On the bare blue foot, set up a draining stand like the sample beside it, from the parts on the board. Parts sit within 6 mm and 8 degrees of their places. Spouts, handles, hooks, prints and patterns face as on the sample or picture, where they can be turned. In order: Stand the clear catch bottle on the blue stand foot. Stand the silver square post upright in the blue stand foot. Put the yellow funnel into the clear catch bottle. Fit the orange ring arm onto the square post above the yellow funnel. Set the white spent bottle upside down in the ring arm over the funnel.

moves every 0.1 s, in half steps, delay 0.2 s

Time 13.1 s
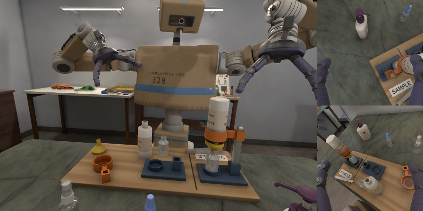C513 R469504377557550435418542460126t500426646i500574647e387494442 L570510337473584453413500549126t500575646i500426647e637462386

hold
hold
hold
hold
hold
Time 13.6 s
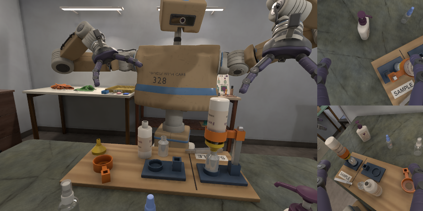C513 R469504376557550435418542460126t500426646i500574647e387494441 L570510337473584453413500549126t500575646i500426647e637462386

hold
L493494509500502500500t500492500i500508500
L483488517500504498500t500488500i500512500e488480501
L468480528502512496500t500489500i500511500e482464505
L455474541504520494500t500492500i500511500e474452508
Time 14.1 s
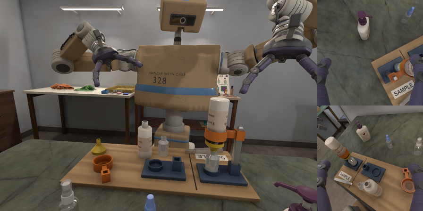C513 R469504376557550435418542460126t500426646i500574647e387494441 L569509337473584453414500550122t500570646i500431647e636461386

L443472550505530492500t500494500i500511500e467444512
L434470559507538491500t500495500i500511500e461438517
L430472561507544491500t500494500i500511500e459450511
L428478561507548491500t500493500i500511500
L428490561507550491500t500493500i500511500
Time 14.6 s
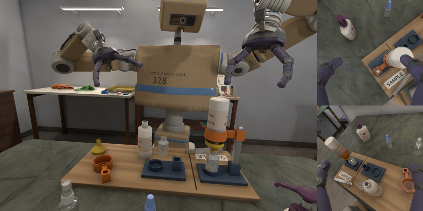C513 R469504376557550435418542460126t500426646i500574647e387494441 L555503349469588463428503570092t500557646i500448647e628446389

L430500561506550494500t500492500i500509500
L432512559506550498500t500492500i500505500
L432524559506550500500t500492500i500503500
L437538552504546500500t500492500
L443552548504540502500t500500499i500507499
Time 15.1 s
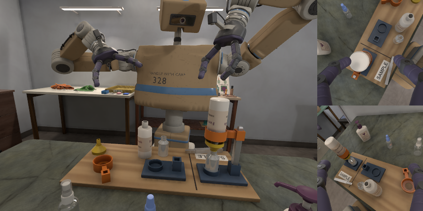C513 R469504376557550435418542460126t500426646i500574647e387494441 L536504365463591484466503594067t500545647i500461647e616443384

L449566544504532502500t500490498i500521495e457522465
L454574537502522502500t500495499i500507499
L462578531500512502500t500498500i500494501
L468586528500506502500t500503501i500488502
L473588522
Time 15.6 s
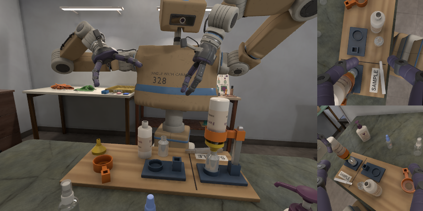C513 R469504376557550435418542460126t500426646i500574647e387494441 L522520377460592498495500600044t500535645i500474645e603449376

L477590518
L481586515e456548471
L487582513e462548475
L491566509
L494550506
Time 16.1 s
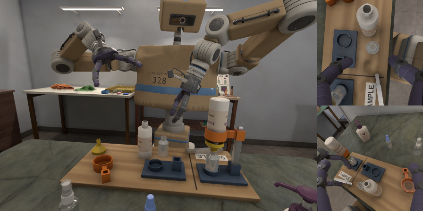C513 R469504376557550435418542460126t500426646i500574647e387494441 L515543382460592499497500600058t500538646i500463646e591461368

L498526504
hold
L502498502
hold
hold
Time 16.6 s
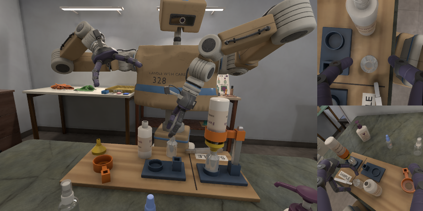C513 R469504376557550435418542460126t500426646i500574647e387494441 L513553383460591498496500600058t500538646i500463646e588466365

L516496499
L530494496500502500500
L548494495500508500500
L560496494500514500500
L560500494500520500500
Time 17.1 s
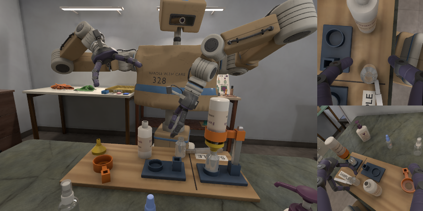C513 R469504376557550435418542460126t500426646i500574647e387494441 L517552382459591499498500600058t500538646i500463646e594466366

L552504494502522500500
L530502496
L512500499500504500500
hold
hold
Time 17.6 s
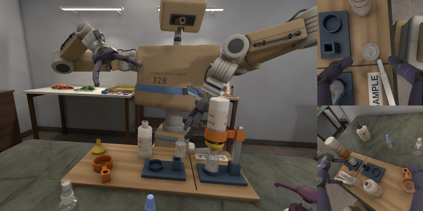C513 R469504376557550435418542460126t500426646i500574647e387494441 L529553380459591505511499599058t500538646i500463646e607469367

hold
hold
hold
L502498500
hold
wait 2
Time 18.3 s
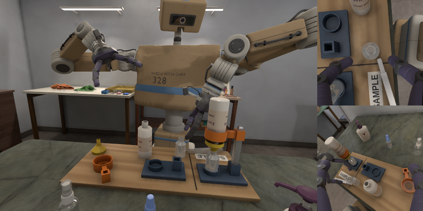C513 R469504376557550435418542460126t500426646i500574647e387494441 L529553380459591505511500599058t500538646i500463646e607469367

L500500502
L498506502
L496514502
L494522502
L490528503e481516491
L488534505
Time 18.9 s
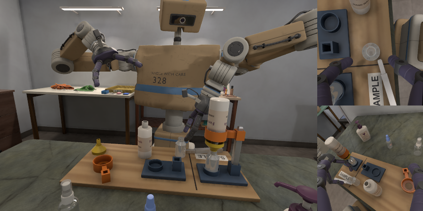C513 R469504376557550435418542460126t500426646i500574647e387494441 L528556380459591505511500599058t500538646i500463646e605471365

L488534505
L490530503498500500500t500495500i500505500
L492524503
L494518504t500495500
L498510504t500495500i500505500
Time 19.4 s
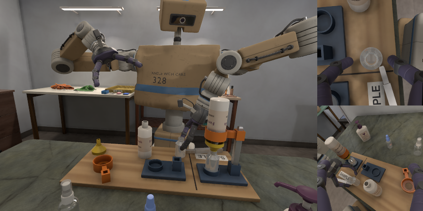C513 R469504376557550435418542460126t500426646i500574647e387494441 L525565381460591505512500599051t500534646i500466646e600477363

Lt500495500i500505500
Lt500499500i500501500
Lt500495499i500506499
Lt500495500i500504500
Li500504500
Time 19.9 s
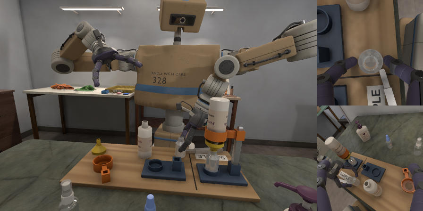C513 R469504376557550435418542460126t500426646i500574647e387494441 L524566381460591505511500599041t500529646i500471646e599478363

Lt500501500i500500501
Lt500497499i500506499
Lt500493498i500512497
Lt500490497i500514496
hold
Lt500489497i500514496
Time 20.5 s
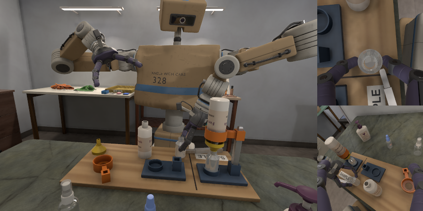C513 R469504376557550435418542460126t500426646i500574647e387494441 L524566381460591504511500599034t500526646i500475646e599478363

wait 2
L500492500
L500484498500498500500
L494470494500492500500
L485460487500486500500
L470450472500478500500
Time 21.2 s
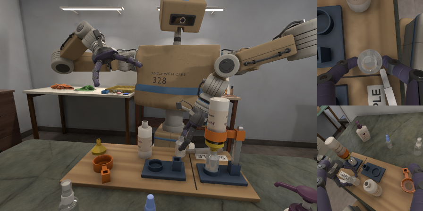C513 R469504376557550435418542460126t500426646i500574647e387494441 L524565381460591504510500599033t500525646i500475646e599476363

L459448461500470498500
L446458448500464500500
L438474438500462500500
L440494440498466500500
L448508447498474502500e444508502
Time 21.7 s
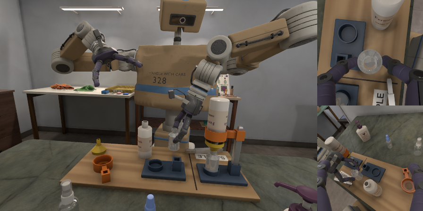C513 R469504376557550435418542460126t500426646i500574647e387494441 L513554370460592494485500599033t500525646i500475646e589469365

L461518461498484502500
L474520472498490502500
L489512489
L498504498
hold
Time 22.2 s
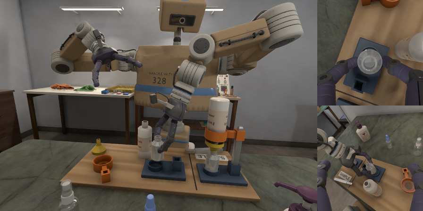C513 R469504376557550435418542460126t500426646i500574647e388494441 L502557359462592487468500595033t500525646i500475646e579471365

hold
L502502502
L502506502
L502512502498500500500
L502514504
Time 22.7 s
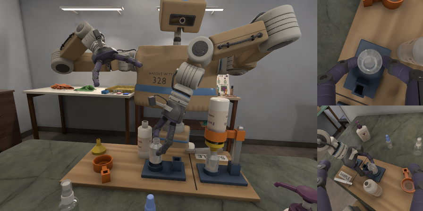C513 R469504376557550435418542460126t500426646i500574647e387494441 L502558359462591487468500595033t500525646i500475646e579472365

L502518504
L502518502
L502516502
L502512502
hold
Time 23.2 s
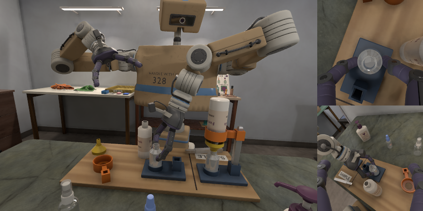C513 R469504376557550435418542460126t500426646i500574647e387494441 L502563359462591486468501595033t500525646i500475646e578475364

hold
L502498502
hold
hold
hold
L502498502
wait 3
Lt500491498
Lt500496499i500507498
Lt500501500i500499500
Lt500502500i500498500
Lt500504500i500496500
Lt500508500i500492500
Lt500508500
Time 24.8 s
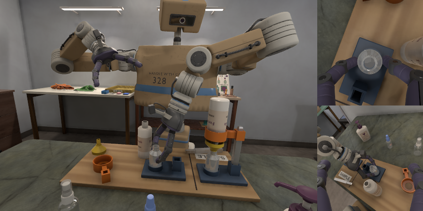C513 R469504376557550435418542460126t500426646i500574647e387494441 L502564359462591486468501595039t500528646i500472646e578476364

Lt500505500
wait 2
R504498502t500501500i500499500 L502496502
R510500503504502498500t500512500i500488500 L506490502
R517504507510502493500 L510482503
R529508510519506489500t500510499i500490499e509492479 L514468503
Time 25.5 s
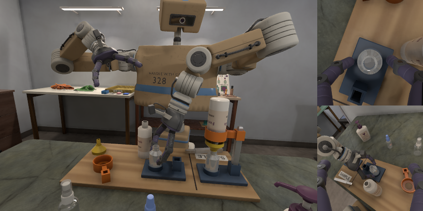C513 R469504376557550435418542460126t500427646i500573647e388494440 L502564359462591486468501595053t500535646i500466646e578475364

R541512513527508484500t500507499i500490499e514480471 L518452505
R553516516535510482500t500506500i500489500e521478458 L526432502
R559520518541512479500t500506500i500488500e527482452 L536420496
R562522520543514479500t500506500i500488500e529478454 L541410487
R562520520543516479500t500507500i500488500 L545404479
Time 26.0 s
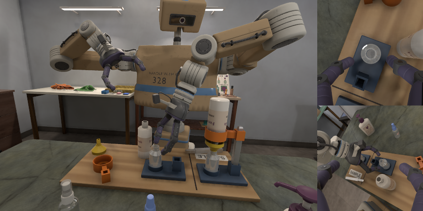C513 R479508379560556443423560478094t500443646i500553647e392489432 L506552359461591486468501595053t500535646i500466646e586466366

R563520518545516479500t500508500i500488500 L546398471500498500500
R563522516545516481500t500508500i500488500 L550404465500498500500
R563522516545518485500t500508500i500488500e543484453 L549402461498496502500e529478516
R563524516545518485500t500508500i500488500e543480459 L549402459498496504500e546466529
R561524516545520487500t500509500i500494500 L548410463498494506500
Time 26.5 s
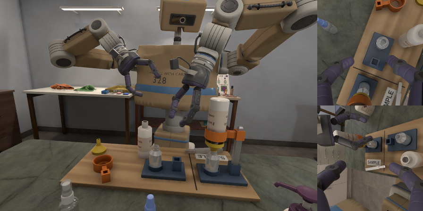C513 R495515384564564459435575516065t500454646i500535647e403485419 L518527351461591485467501594053t500535646i500466646e600455371

R561526516545520487500t500512500i500495500 L544412463496492506500
R561528514545520489500t500512500i500496500 L536426469496492504500
R559530510545520491500i500499500 L527446478498494502500
R555532510546522493500t500507498i500486496 L513470489
R555536510544522495500t500504500i500499500
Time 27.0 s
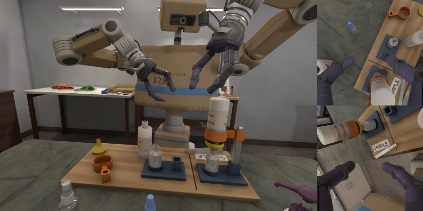C513 R511523387566571475450566556038t500470646i500525647e416486408 L529506342458589481462502592053t500535646i500466646e609447378

R553540508544522495500t500509498i500488497
R548542505546522497500t500501501i500505502
R544546503546524499500
R540552503544524501500
R534554500540522501500
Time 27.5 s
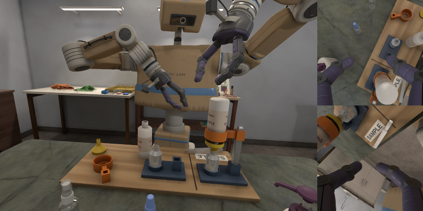C513 R525534389565575493467537587024t500478645i500519646e430493401 L530503340458589480461502592053t500535646i500466646e609447379

R528554498538520501500i500501500
R520554499530516502500
R516552497522512502500
R510546497512508503500
R506540498506504502500
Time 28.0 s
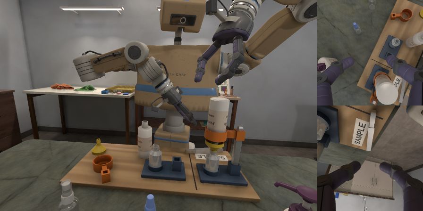C513 R533549388564576508483504598031t500476646i500523647e439503399 L530504340458589480461502592053t500535646i500466646e609447379

R502534498
R500528498
R498524498
R498522498
R498516498
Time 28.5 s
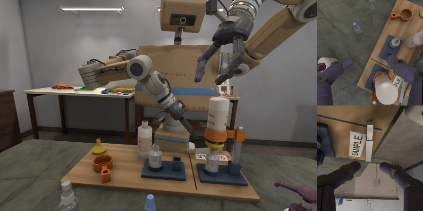C513 R535559387563577510485499599031t500476646i500523647e441508400 L530504340458589480461502592053t500535646i500466646e609447379

R498512500
hold
hold
hold
hold
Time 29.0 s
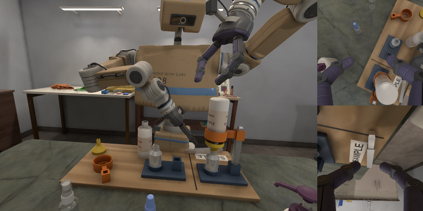C513 R535563386563577510485500599031t500476646i500523647e441509400 L530504340458589480461502592053t500535646i500466646e609447379

hold
R498496504 L496496504
R498494504
hold
L498498504
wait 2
R500502502
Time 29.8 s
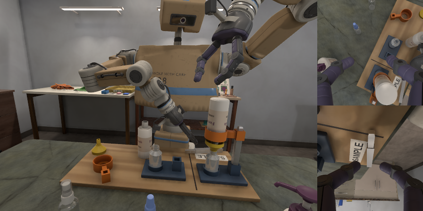C513 R535562387563577510485500599031t500476646i500523647e441509400 L530503341458589480461502592053t500535646i500466646e609447379

R504506504
R508512505
R512516505
R516524505
R519530507
R519530507
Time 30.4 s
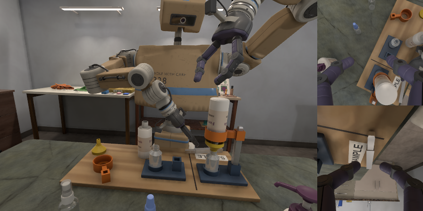C513 R537566387564577510485500599031t500476646i500523647e443512401 L530503341458589480461502592053t500535646i500466646e609447379

R519528507t500505500i500495500
R514524505498502500500
R510516503t500505500i500495500
R506508504t500502499i500497499
Rt500510497i500485495
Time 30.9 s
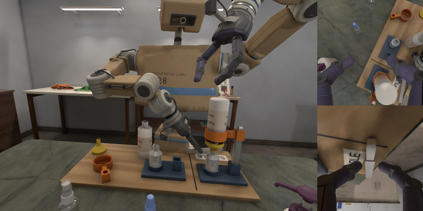C513 R542573388563577509486500599023t500480646i500520647e447516402 L530503341458589480461502592053t500535646i500466646e609447379

Rt500503499i500494498
Rt500509497i500486495
Rt500517492i500476488
Rt500523488i500468481
hold
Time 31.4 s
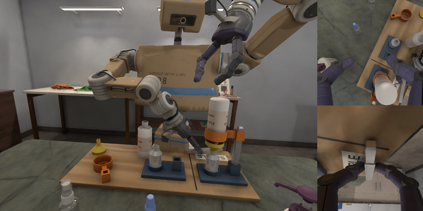C513 R542574388563577509486500599011t500485645i500513645e448516402 L530503341458589480461502592053t500535646i500466646e609447379

Rt500523488i500468481
hold
hold
R498492502502502500500t500522489
R496486504504506500500
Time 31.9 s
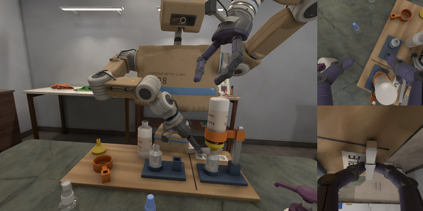C513 R542574388563577509486500599009t500487644i500512645e448516402 L530503341458589480461502592053t500535646i500466646e609447379

R490476507512516499500
R485468509522528500500
R479458509534542502500
R470452508544556501500
R466446504554566500500
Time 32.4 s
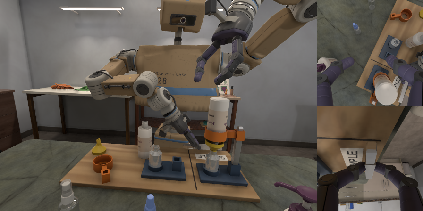C513 R539568389565576508506485599009t500487644i500512645e444516402 L530503341458589480461502592053t500535646i500466646e609447379

R466446502560570502500
R466446498562572502500e468486502
R468446494560572500500e464476500
R467444488562574500500e464468498
R471446486564570498500e466466500
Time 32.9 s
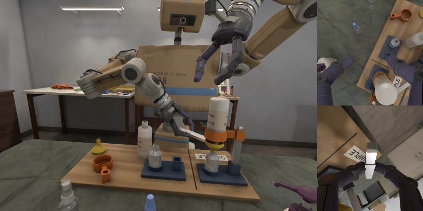C513 R531555388568573504558442557009t500487644i500512645e435514403 L530504341458589480461502592053t500535646i500466646e609447379

R471446482566570497500e468464500
R471446480566570495500e468464502
R470450478564570496500e472472504
R470452474566570495500e474468504
R472454470566568495500e480474503
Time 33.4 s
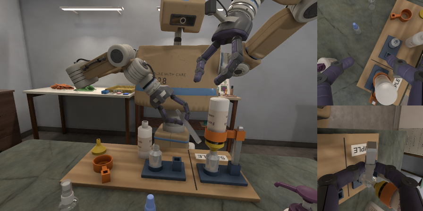C513 R523541383572570501568431476009t500487644i500512645e427506404 L530503341458589480461502592053t500535646i500466646e609447379

R474458466566566493500e488480501
R475464460568566493500e488480503
R477472455568566493500e492478501
R483486451564560494500
R486502447558556492500
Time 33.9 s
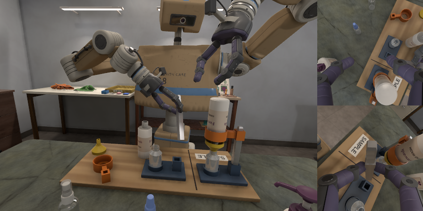C513 R517532373575566498529465411009t500487644i500512645e423499405 L530503341458589480461502592053t500535646i500466646e609447379

R492520448544544495500
R497534452532532496500
R502536464518518497500
R504532476
R503518488
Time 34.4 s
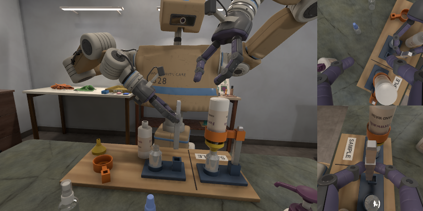C513 R515537359577564496494501400009t500487644i500512645e427502403 L530504341458589480461502592053t500535646i500466646e609447379

hold
hold
hold
hold
R500500502
R500502502
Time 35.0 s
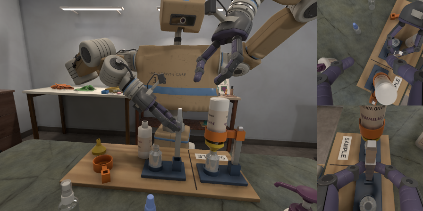C513 R515540357577564495493500400009t500487644i500512645e428503403 L530503341458589480461502592053t500535646i500466646e609447379

R500504502
R500506502498502500500
R500508502
R498508504
R498508504
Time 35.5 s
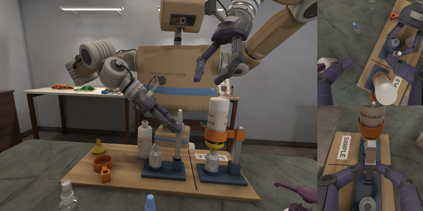C513 R516542357577564494493500400009t500487644i500512645e428504403 L530503341458589480461502592053t500535646i500466646e609447379

R500508502
R500508502
R500508502
R498508502
R498506504
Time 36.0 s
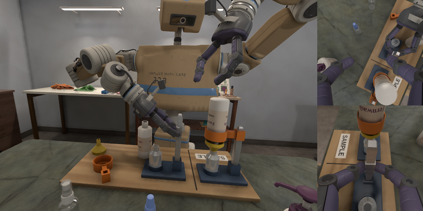C513 R516545357577564494493500400009t500487644i500512645e428506403 L530503341458589480461502592053t500535646i500466646e609447379

R498508504
R500508502
R500508502
R500508504
R498508504
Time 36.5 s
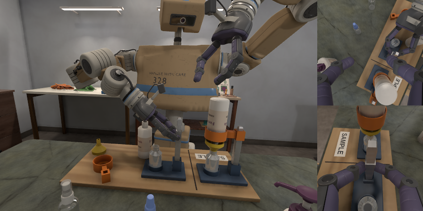C513 R516548357577564494493500400009t500487644i500512645e429507404 L530503341458589480461502592053t500535646i500466646e609447379

R498508502
R498508502
R500506502
R500504502
R500502502
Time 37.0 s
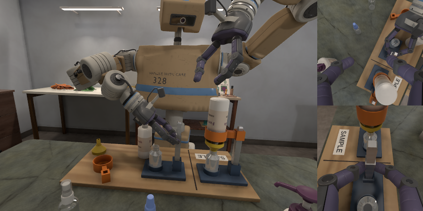C513 R515551357577564494493500400009t500487644i500512645e429509404 L530503341458589480461502592053t500535646i500466646e609447379

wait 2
Rt500512495i500482492
Rt500499500i500499500
Rt500498500i500502500
Rt500496500i500504500
Rt500492500i500510500
